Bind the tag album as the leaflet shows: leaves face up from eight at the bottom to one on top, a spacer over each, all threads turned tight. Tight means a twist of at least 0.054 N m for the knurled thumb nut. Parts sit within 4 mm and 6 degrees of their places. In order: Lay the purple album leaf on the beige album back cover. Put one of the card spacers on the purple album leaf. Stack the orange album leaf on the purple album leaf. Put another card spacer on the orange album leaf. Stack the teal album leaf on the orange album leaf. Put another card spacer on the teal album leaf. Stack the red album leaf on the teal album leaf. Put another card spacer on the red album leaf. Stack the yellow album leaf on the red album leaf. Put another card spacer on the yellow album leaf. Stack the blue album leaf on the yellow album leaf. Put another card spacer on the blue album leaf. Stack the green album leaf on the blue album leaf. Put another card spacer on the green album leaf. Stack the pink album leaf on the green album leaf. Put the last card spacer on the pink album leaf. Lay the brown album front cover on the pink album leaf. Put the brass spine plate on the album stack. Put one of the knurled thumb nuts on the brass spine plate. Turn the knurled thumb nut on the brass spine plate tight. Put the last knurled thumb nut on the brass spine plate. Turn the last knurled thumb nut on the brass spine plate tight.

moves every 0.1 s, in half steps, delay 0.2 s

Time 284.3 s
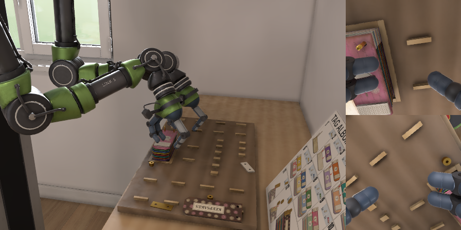C522 R500614476500600500428500569051t500465631i512533632m488533632e417575441 L516623521500600499589500454050t500534631i512467633m488467633e415577537

L666502397498586495500
L656518405498580495500
L636536417498570495500
L600542437499554497500
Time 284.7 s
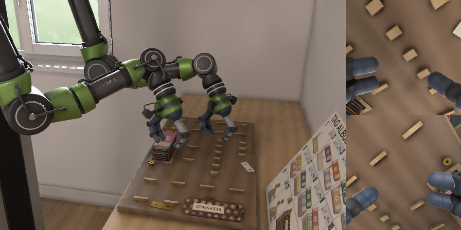C522 R500614476500600500428500569051t500465631i512533632m488533632e417575441 L542623505500600498559499419051t500534631i512467632m488467632e446573533

L565538457499536497500
L534526477
hold
hold
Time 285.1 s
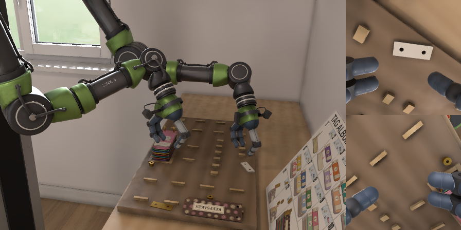C522 R500614476500600500428500569051t500465631i512533632m488533632e416575441 L561629494500600498529498404051t500534631i512467632m488467632e470562528

L498500499498502499500
hold
hold
hold
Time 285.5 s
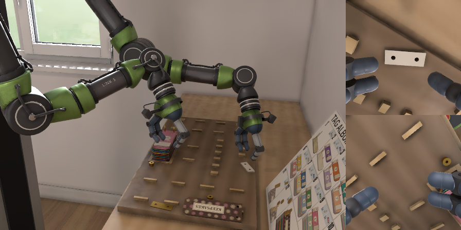C522 R500614476500600500428500569051t500465631i512533632m488533632e416575441 L562631493501600498526498403051t500534631i512467632m488467632e473560527

L498504499
L496510498500498500500
L496524498501498503500
L497536496
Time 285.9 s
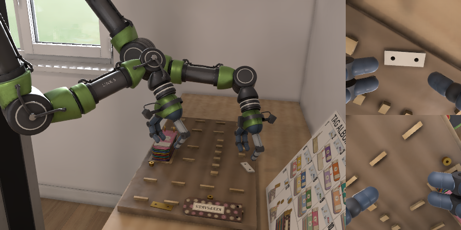C522 R500614476500600500428500569051t500465631i512533632m488533632e416575441 L563631493501600497525497403051t500534631i512467632m488467632e474560527

L497544496
L496548498
L496538498
L498528499
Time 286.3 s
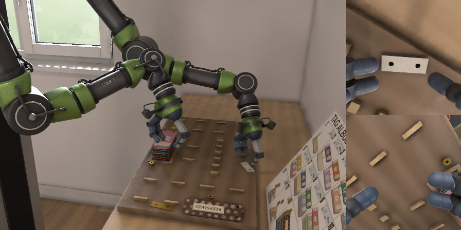C522 R500614476500600500428500569051t500465631i512533632m488533632e416575441 L562637493500600497526498404051t500534631i512467632m488467632e476558526

hold
hold
hold
Lt500496499i500504499m500504499
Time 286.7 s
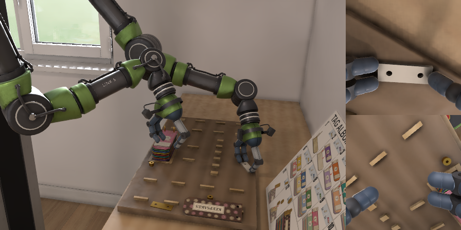C522 R500614476500600500428500569051t500465631i512533632m488533632e416575441 L563641493500600498526498404051t500534631i512467632m488467632e478556526

Lt500495499i500505499m500505499
Lt500495499m500500499
Li500499500m500499500
Lt500498499i500499500m500500499
Lt500496498i500502499m500502499
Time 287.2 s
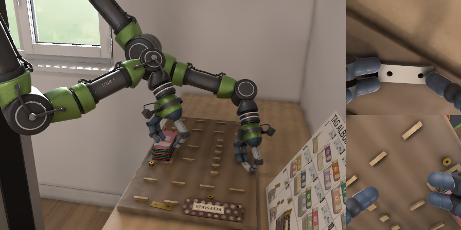C522 R500614476500600500428500569051t500465631i512533632m488533632e416575441 L563641493500600497526498404046t500531630i512468631m488468631e478556526

hold
Li500503499
Lm500503500
L496500500
Lt500496499m500502500
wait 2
R507498490500506500500 L497498501
R519498476503514499500 L498496499
R547500448507532499500 L498494499
R576502420512550499500 L498488499
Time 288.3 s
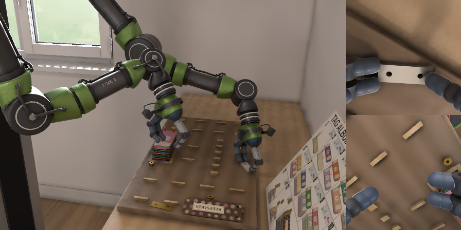C522 R500614475500600500429500570051t500465631i512533632m488533632e417575441 L563641493500600498526498404045t500531629i512469631m488469631e478556526

R605512390515568501500 L498478499t500495499i500504499m500503499
R623524368519582503500 L496466500500498500500
R635542354520588506500 L482438509500492500500t500494498i500505499m500504499
R640556350520592506500 L463414519500482500500t500493497m500505498
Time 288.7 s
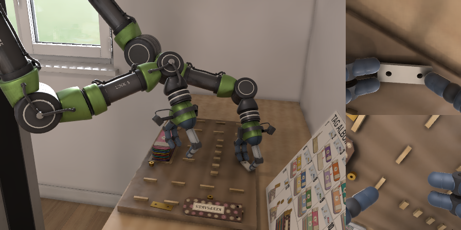C522 R512615464501600507449495586051t500465631i512533632m488533632e423573440 L563639493500600498526498404045t500530629i512468631m488468631e477557526

R631564357519586507500 L429404540500466500500t500492497i500506498
R615562371516578508500 L396412561502450501500
R585548402512560506500 L363438580502436501500t500491497i500507498m500507498
R556530432509540505500 L344462590502426501500
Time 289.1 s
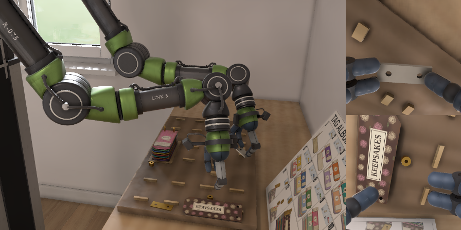C522 R534624442502599517494483598051t500465631i512533632m488533632e443566437 L557628496500600497536497407045t500530629i512468631m488468631e468564528

R528516463505522503500 L334482598500420500500t500490496i500508498m500508498
L330490601500416500500
L330496601500416500500t500489495i500509497m500509497
L334498598502418501500
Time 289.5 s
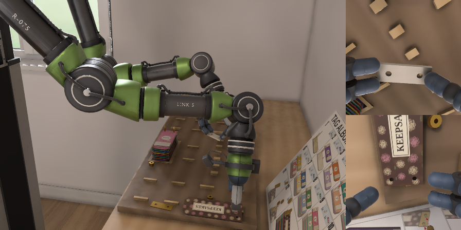C522 R543629431503598522517478596051t500465631i512533632m488533632e458556432 L534622510501600498569498427045t500530629i512468631m488468631e440575534

L346498591503424499500t500487495i500510497
L366498579503432499500
L399498560503450499500t500486494i500511496m500511496
L430500540500466500500
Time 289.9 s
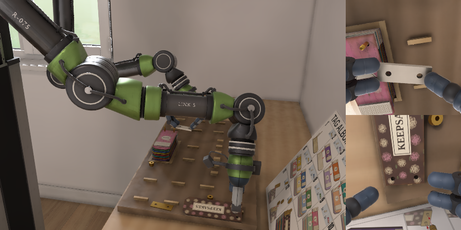C522 R543629431503598522518478596051t500465631i512533632m488533632e460555431 L510622525502600499593498462045t500530629i512468631m488468631e410577538

L461500523502480501500
Lt500485493i500512496m500512496
hold
hold
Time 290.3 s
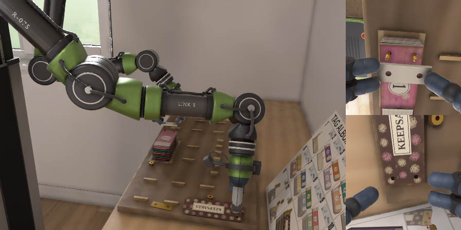C522 R543629430503598522518478596051t500465631i512533632m488533632e460554431 L499621532502600499598497480045t500530629i512468631m488468631e395574537

hold
L496498500
hold
hold
L499500502
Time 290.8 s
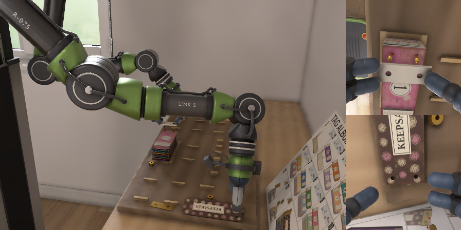C522 R543630431503598522518478596051t500465631i512533632m488533632e460555431 L499621532502600500598498482045t500530629i512468631m488468631e394574538

L499504506
L500506509
L499508511
L499508511
L498510508
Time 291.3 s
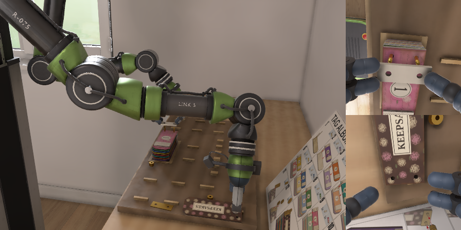C522 R543630431503598522518478596051t500465631i512533632m488533632e460555431 L499622533502600500598498481045t500530629i512468631m488468631e394574537

L498510504
L497510501
L498510499
L498510499
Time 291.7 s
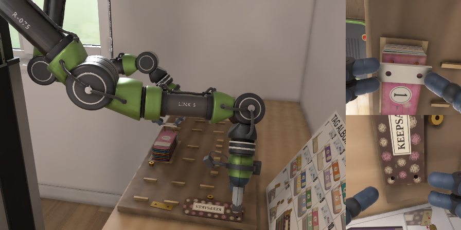C522 R543630431503598522518478596051t500465631i512533632m488533632e460555431 L499624534502600500598498481045t500530629i512468631m488468631e394574537

L498512499
L498512499
L497512501
L497512501
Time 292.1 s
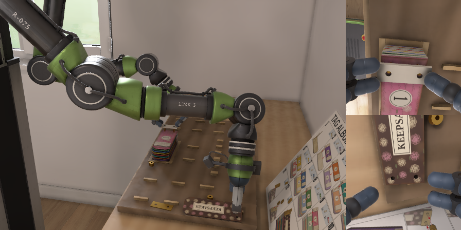C522 R543630430503598522518478596051t500465631i512533632m488533632e460555431 L499625534502600500598498481045t500530629i512468631m488468631e394574537

L497512501
L498510499
L498508499
L498506499
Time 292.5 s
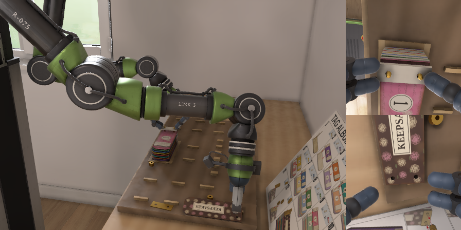C522 R543630431503598522518478596051t500465631i512533632m488533632e460555431 L499627534502600500598498481045t500530629i512468631m488468631e394574537

hold
hold
hold
R497502501 L498500499t500487494i500511496m500510496
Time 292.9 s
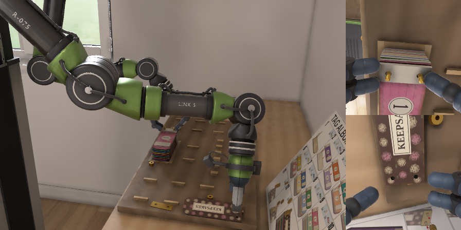C522 R543630431503598522518478596051t500465631i512533632m488533632e460555431 L499629534502600500598498481045t500530629i512468631m488468631e394574537

R498508504502500501500 Lt500494498i500505499m500504499
R498522508 Lt500501500i500500501m500500501
R498532512 L498498499t500502500i500498503m500498503
R497542514502500501500 L497494501t500504502i500496505m500496505
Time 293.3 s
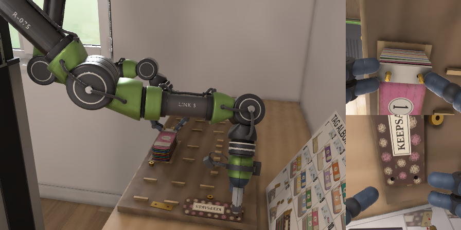C522 R544630431503598522518478596051t500465631i512533632m488533632e460554431 L499629534502600500598498481045t500530629i512468631m488468631e394574537

R498544512 L497490501t500505504i500498503m500498503
R497538510 L502480501i500499500m500499500
R497526505t500505498i500496498m500496498 L507468504
R496514503i500495498m500495498 L510442515500506500500
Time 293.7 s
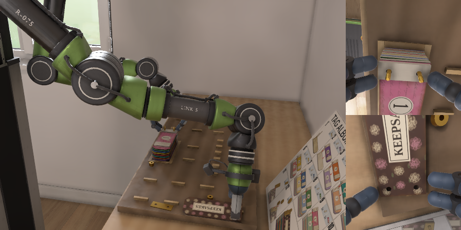C522 R544637433502597523518477596051t500465631i512533632m488533632e463552432 L499628534502600500598498481053t500535632i512465635m488465635e394574537

Rt500505499 L514424534500512500500
Rt500501500i500499500m500499500 L513426570502524501500
R497500501t500504499i500497499m500498499 L513442608502536501500
Rt500507497i500495498m500495498 L513464644501548503500
